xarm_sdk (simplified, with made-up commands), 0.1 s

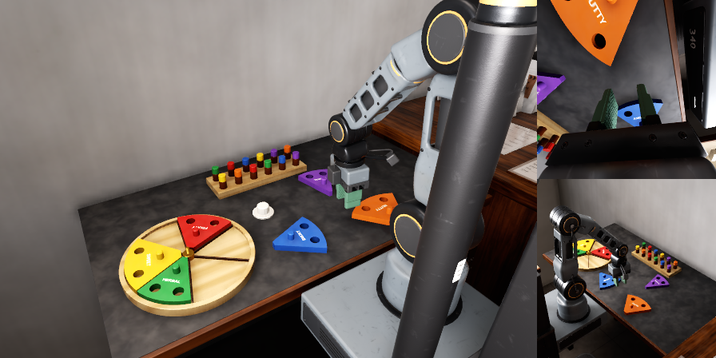R 320 -37 90, -2 -6 -100, -97 23 0, 33. Base. Camera -251 493 621, 74 -41 -53, -50 -87 -3
arm.set_servo_cartesian([320.1, -37.1, 89.6, 179.8, -3.7, -103.5])
arm.set_gripper_position(296)
base.move(0.0, 0.0, 0.0)

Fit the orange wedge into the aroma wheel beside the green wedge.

arm.set_servo_cartesian([306.4, -92.1, 89.6, 180.0, -2.2, -104.0])
base.move(0.2, 0.0, 0.0)
